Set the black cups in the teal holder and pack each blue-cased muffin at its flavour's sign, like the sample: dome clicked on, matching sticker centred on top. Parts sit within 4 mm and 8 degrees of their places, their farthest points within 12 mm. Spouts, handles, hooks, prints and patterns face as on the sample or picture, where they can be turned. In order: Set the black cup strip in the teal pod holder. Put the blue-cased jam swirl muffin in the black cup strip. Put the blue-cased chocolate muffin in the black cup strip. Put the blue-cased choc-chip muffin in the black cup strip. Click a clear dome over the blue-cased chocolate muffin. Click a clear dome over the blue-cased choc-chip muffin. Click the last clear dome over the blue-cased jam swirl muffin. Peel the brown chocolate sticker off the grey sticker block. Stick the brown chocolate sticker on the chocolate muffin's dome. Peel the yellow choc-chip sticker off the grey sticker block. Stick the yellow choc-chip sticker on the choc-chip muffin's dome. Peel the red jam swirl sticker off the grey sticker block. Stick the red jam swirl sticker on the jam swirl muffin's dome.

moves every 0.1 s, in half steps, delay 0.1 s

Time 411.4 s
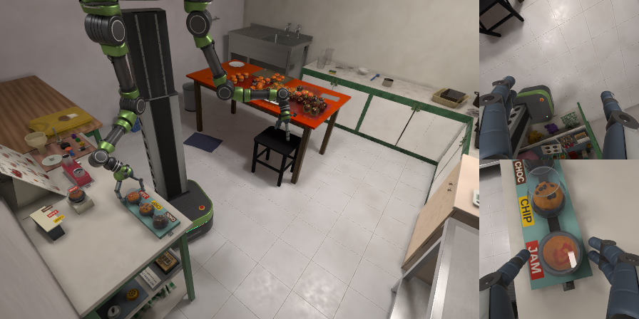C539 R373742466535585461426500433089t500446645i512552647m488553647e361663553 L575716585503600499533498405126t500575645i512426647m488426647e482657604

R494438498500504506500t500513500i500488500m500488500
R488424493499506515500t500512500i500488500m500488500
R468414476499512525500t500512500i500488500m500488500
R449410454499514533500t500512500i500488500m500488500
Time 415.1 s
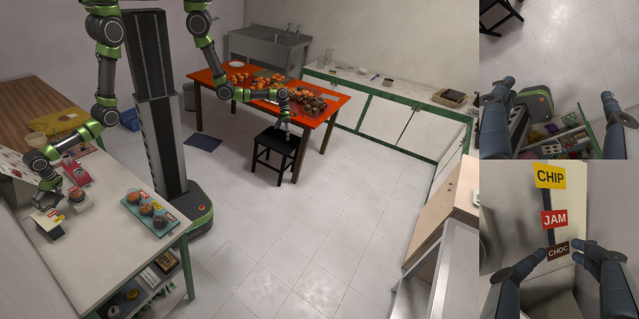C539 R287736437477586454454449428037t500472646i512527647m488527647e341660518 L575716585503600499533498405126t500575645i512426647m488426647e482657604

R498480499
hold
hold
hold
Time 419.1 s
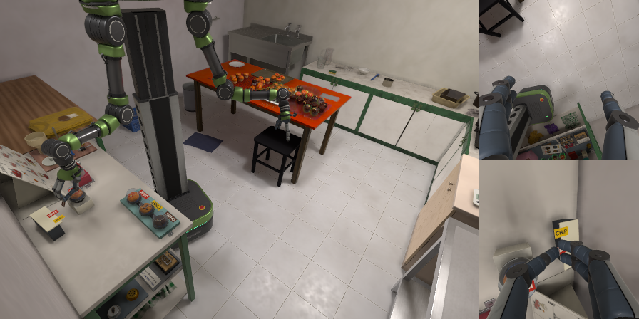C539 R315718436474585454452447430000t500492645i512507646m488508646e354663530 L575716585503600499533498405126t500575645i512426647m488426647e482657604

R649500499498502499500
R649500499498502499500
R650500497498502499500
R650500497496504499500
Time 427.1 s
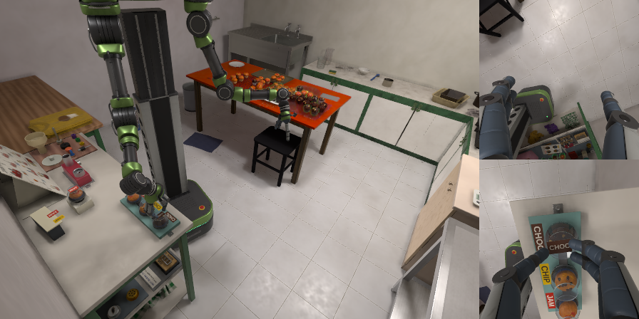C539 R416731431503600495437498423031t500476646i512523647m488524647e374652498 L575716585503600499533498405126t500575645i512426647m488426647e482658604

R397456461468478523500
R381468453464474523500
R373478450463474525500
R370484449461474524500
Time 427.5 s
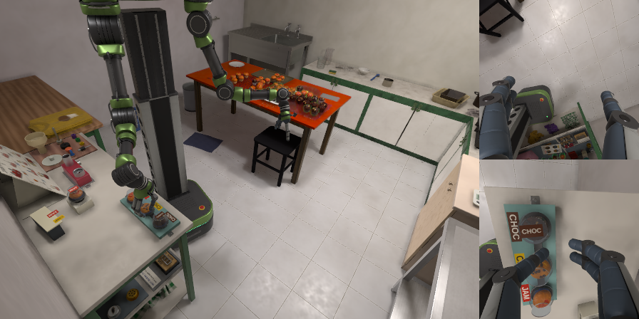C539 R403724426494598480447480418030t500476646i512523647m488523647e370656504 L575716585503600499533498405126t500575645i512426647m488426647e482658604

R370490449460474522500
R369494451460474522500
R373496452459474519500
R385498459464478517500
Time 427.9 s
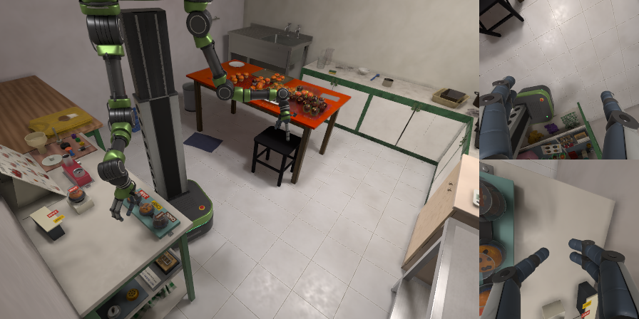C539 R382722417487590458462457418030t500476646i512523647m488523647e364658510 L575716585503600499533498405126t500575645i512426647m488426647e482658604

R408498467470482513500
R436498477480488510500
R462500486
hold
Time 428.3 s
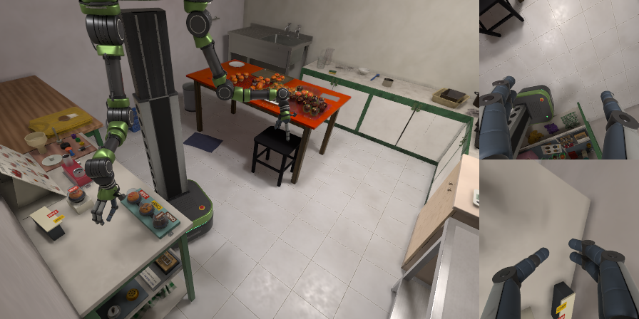C539 R366722410486580442475441424030t500476646i512523647m488523647e360660515 L575716585503600499533498405126t500575645i512426647m488426647e482658604

hold
R497498501498500499500
hold
hold
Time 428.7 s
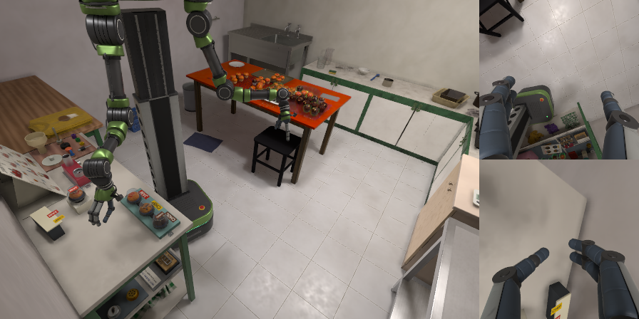C539 R364722409486579440477439425030t500476646i512523647m488523647e360660515 L575716585503600499533498405126t500575645i512426647m488426647e482658604

hold
B498499491
B494498475
B490497456
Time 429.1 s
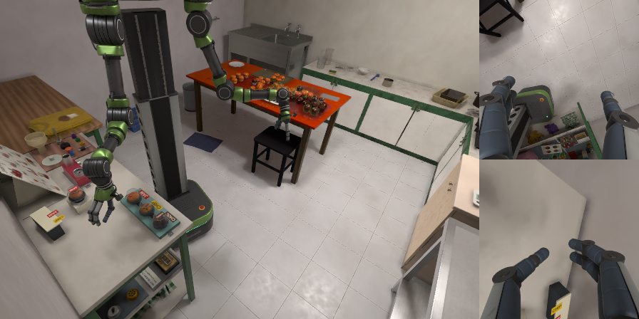C539 R363722410486579440476438425030t500476646i512523647m488523647e359660516 L575717584503600499532498405126t500575645i512426647m488426647e481658604

B488496443
R493500502 B486495437
B486495440
B488496449
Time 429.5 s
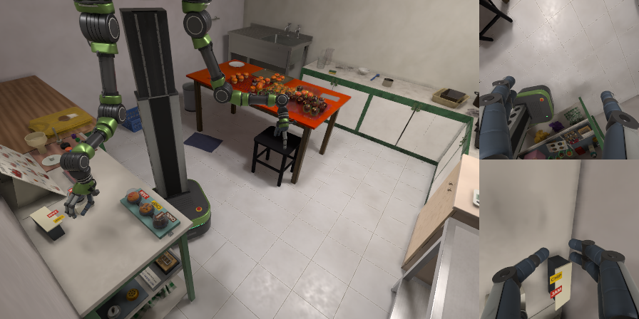C539 R332722419477579443465438430030t500476646i512523647m488523647e345660525 L568716559503600498517498402126t500575645i512426647m488426647e479658593

B493498464
B497499482
hold
hold
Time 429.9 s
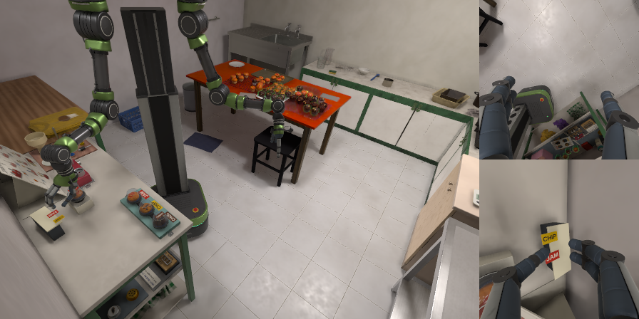C539 R310722429471579445457438434030t500476646i512523647m488523647e335660532 L560716542503600498506498400126t500575645i512426647m488426647e476657585

hold
hold
hold
hold
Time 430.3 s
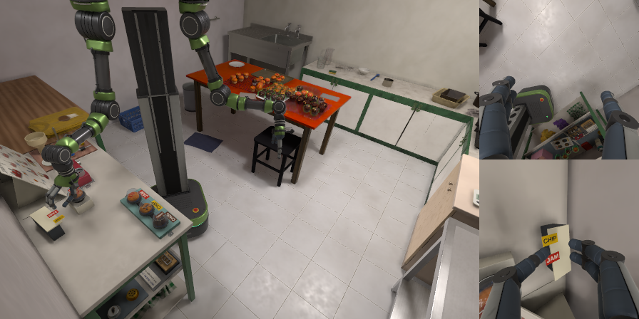C539 R312722428471579445457438434030t500476646i512523647m488523647e335660532 L561717542502600498506498400126t500575645i512426647m488426647e476658585

hold
hold
hold
R502510500
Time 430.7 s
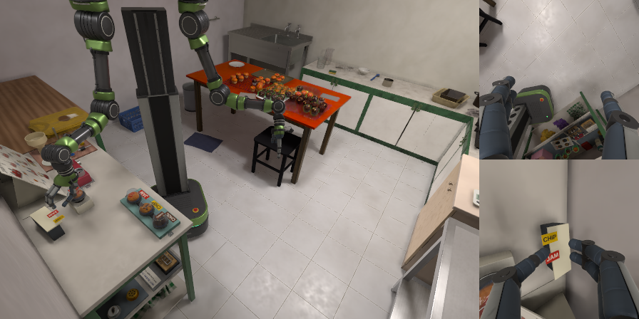C539 R311722429471579445457438434030t500476646i512523647m488523647e335660532 L561716542502600498506498400126t500575645i512426647m488426647e476658585

R502520502
R504528502
R502526502
R502518500
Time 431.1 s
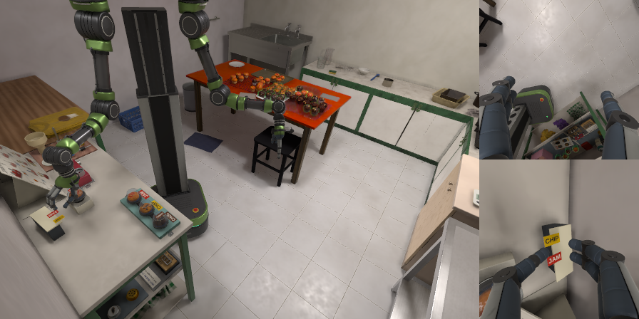C539 R312724429471579445457438434030t500476646i512523647m488523647e335660532 L561716542502600498506498400126t500575645i512426647m488426647e476658585

R500510500
hold
hold
hold
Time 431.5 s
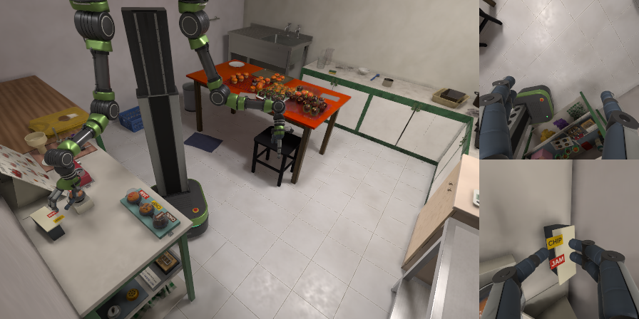C539 R312727428471579445457438434030t500476646i512523647m488523647e335660532 L561716542502600498506498400126t500575645i512426647m488426647e476658585

R496516500
R492534495
R490550493
R489556491
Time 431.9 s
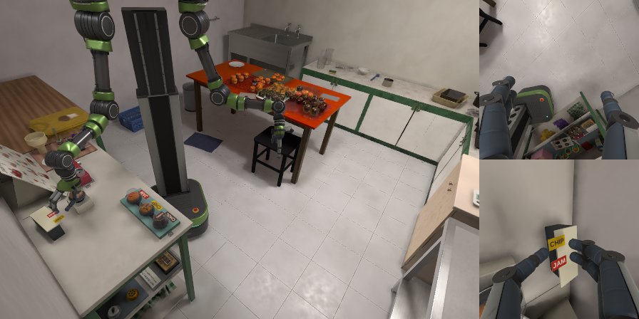C539 R311730428471579445457438434030t500476646i512523647m488523647e335660531 L561716542502600498506498400126t500575645i512426647m488426647e476658585

R489546489
R487530485500500500500
R489510485
R491494487
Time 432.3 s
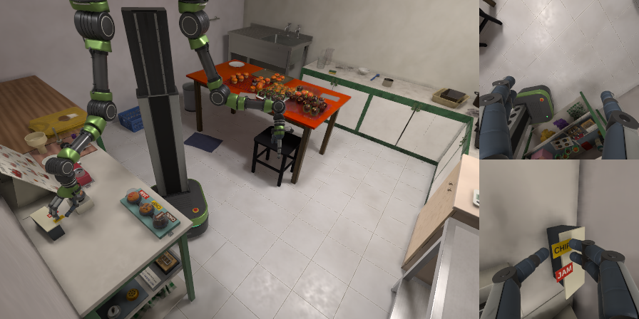C539 R310737426471579446457438434030t500476646i512523647m488523647e334659527 L561716542502600498506498400126t500575645i512426647m488426647e476658585

R493482491
R496478498
R498482500
R498490502
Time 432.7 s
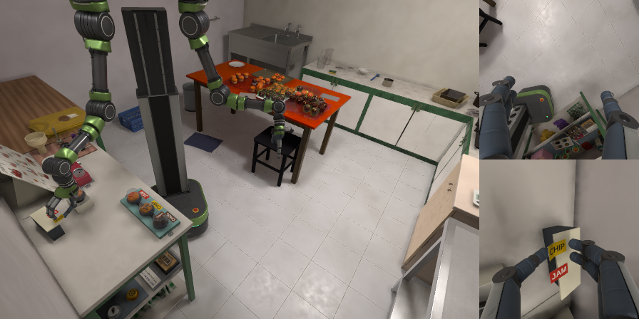C539 R309735424471579446457438434030t500476646i512523647m488523647e333658525 L561716542502600498506498400126t500575645i512426647m488426647e476658585

hold
hold
R500500502t500504500i500496500m500495500
R502502504t500505500i500495500m500494500
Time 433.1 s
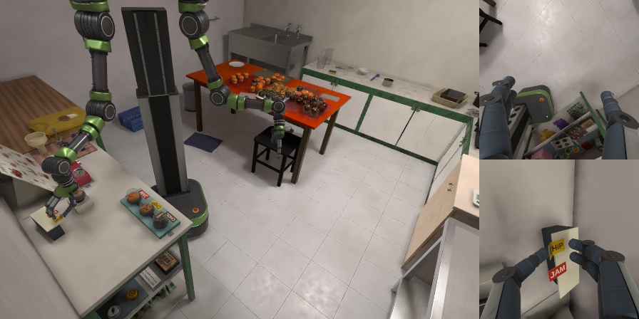C539 R309734424471579446457438434030t500476646i512523647m488523647e333658525 L561716542502600498506498400126t500575645i512426647m488426647e476658585

R504504506t500505500m500494500
R505506508t500505500i500495500m500494500
R503504508t500505500i500495500m500494500
R503504508t500505500i500495500m500494500
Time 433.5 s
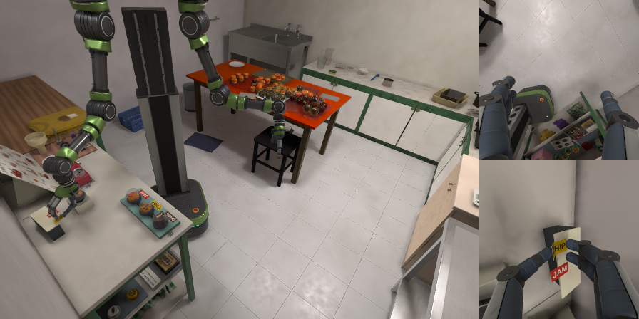C539 R309735425471579446457438434018t500482646i512517647m488516647e333658526 L561716542502600498506498400126t500575645i512426647m488426647e476658585

R504504506t500505500i500495500m500494500
R504504506t500505500i500495500m500494500
Rt500505500i500495500m500494499
Rt500505500i500495500m500494499
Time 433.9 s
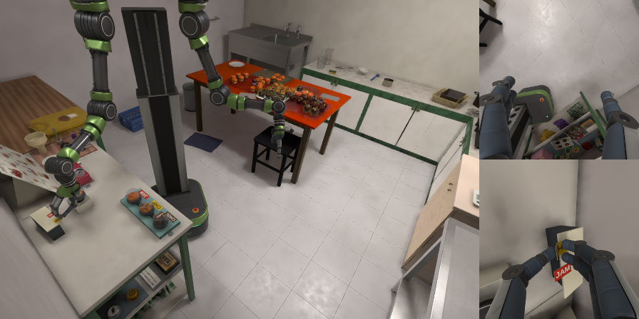C539 R310736426471579446457438434006t500488646i512512647m488510647e334659527 L561716542502600498506498400126t500575645i512426647m488426647e476658585

Rt500505500i500495500
Rt500505500i500495500m500497500
Rt500502499i500499499m500498499
Rt500503498i500499499
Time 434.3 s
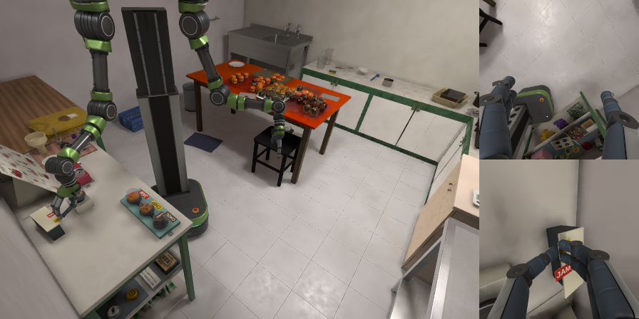C539 R310736426471579446457438434000t500491646i512507647m488507647e334659527 L561716542502600498506498400126t500575645i512426647m488426647e476658585

Rt500505497i500497498m500495498
Rt500505498i500496499
R498496500
R496488498m500496499
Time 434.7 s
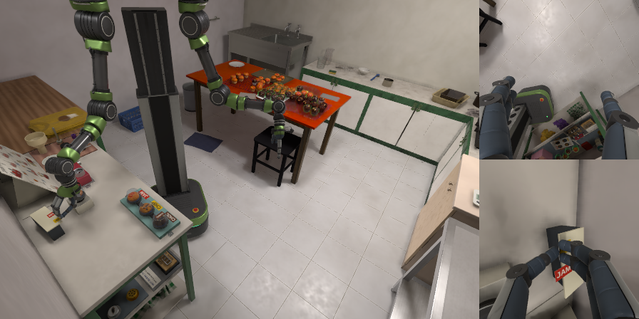C539 R310736426471579446457438434000t500492645i512507646m488506647e334659527 L561716542502600498506498400126t500575645i512426647m488426647e476658585

R494480496
R492472493
R491468491
R491464489
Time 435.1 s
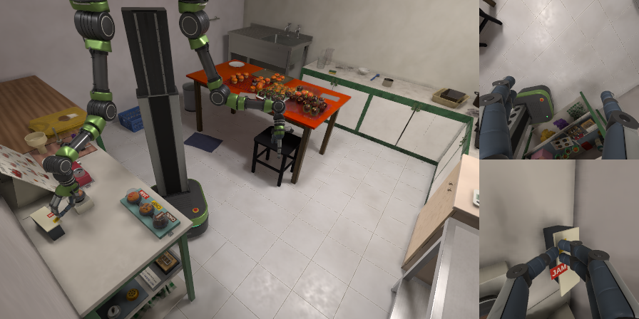C539 R310733425471579446457438434000t500492646i512507647m488505647e334659527 L561716542502600498506498400126t500575645i512426647m488426647e476658585

R500464494
R522464504
R553468516502502500500
R588474527502504500500
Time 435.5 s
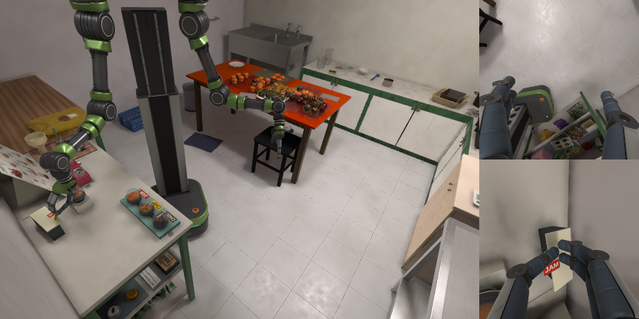C539 R311727424471579446457438434000t500492646i512507647m488505647e334659527 L561716542502600498506498400126t500575645i512426647m488426647e476658585

R615482537
R633488542502506498500
R641492545
R643494545502506498500
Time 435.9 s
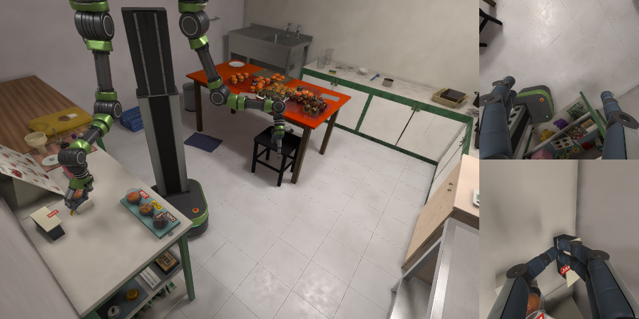C539 R329724429469579447455439434000t500492646i512507647m488505647e338661533 L561716542502600498506498400126t500575645i512426647m488426647e476658585

R645498545
R645498545502504496500
R645500545502504496500
R645500545502506496500
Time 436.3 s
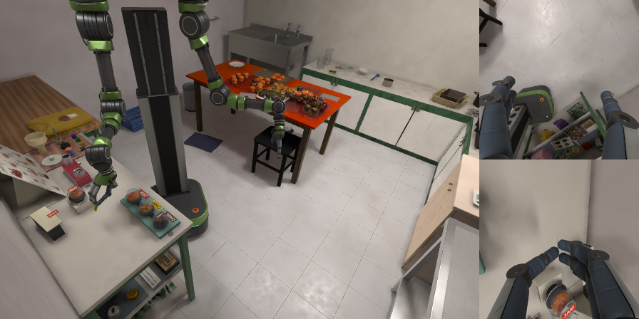C539 R352724436468580449453440435000t500492646i512507647m488505647e343662537 L561716542502600498506498400126t500575645i512426647m488426647e476658585

R645500545
R645500545502504498500 L498498502
R641498545502504496500
R637498545502504496500
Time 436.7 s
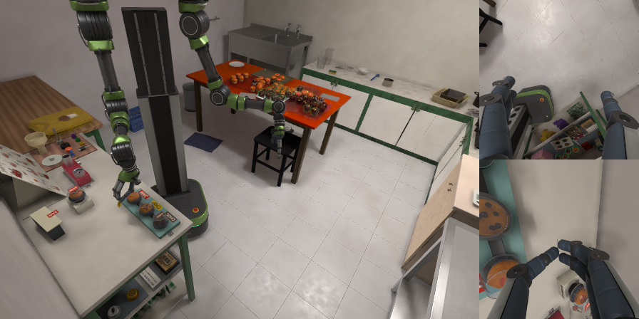C539 R375724443467581451451441436000t500492646i512507647m488505647e347662538 L561716542502600498506498400126t500575645i512426647m488426647e476658585

R619500539502504496500
R596500531
R564500523500502498500
R535498513
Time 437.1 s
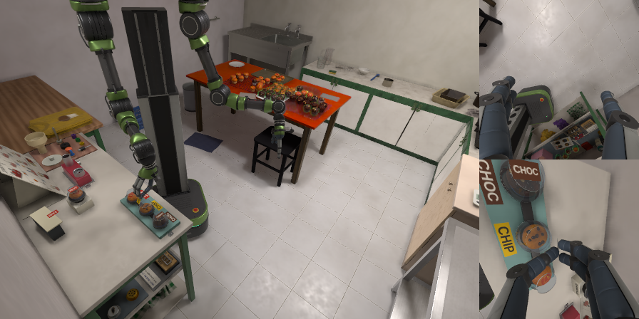C539 R392724449467582452449442436000t500492646i512507647m488505647e353660536 L561717542502600498506498400126t500575645i512426647m488426647e476658585

hold
hold
hold
R498500502
R498502502
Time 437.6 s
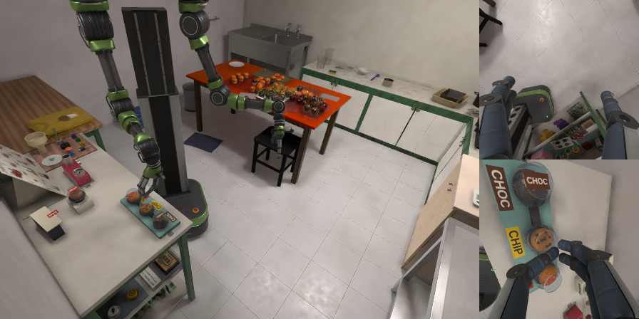C539 R397724450467582452449442437000t500492646i512507647m488505647e355660535 L561716542502600498506498400126t500575645i512426647m488426647e476658585

R498512502502498502500
R498524502504494502500
R498530502506494500500
R496530502508494497500
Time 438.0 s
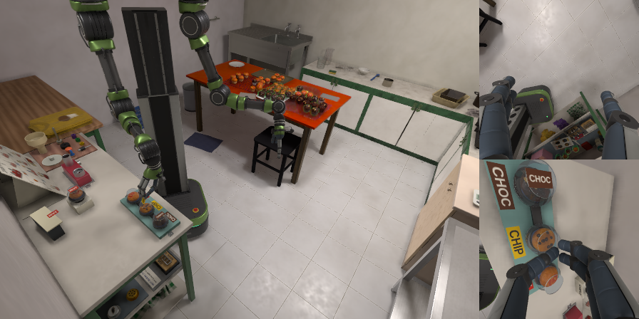C539 R397726450467582453450443435000t500492646i512507647m488505647e356660535 L561717542502600498506498400126t500575645i512426647m488426647e476658585

R496524500515496491500
R494520498521498484500
R494514496528500476500
R492510497534500473500
